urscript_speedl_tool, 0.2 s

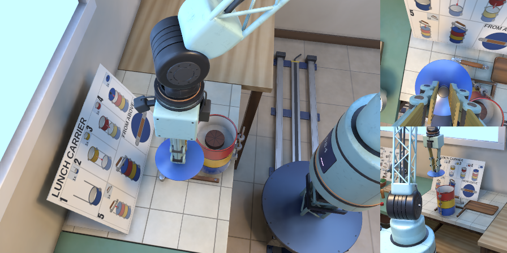R -20 717 351, -2 100 -2, 10 2 99, 22. Camera 1836, 1 86 51, 100 -1 0

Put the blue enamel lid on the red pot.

speedl(in_tool([-0.138, 0.186, -0.008, 0.00, 0.00, 0.00]), a=5)
rq_move(238)
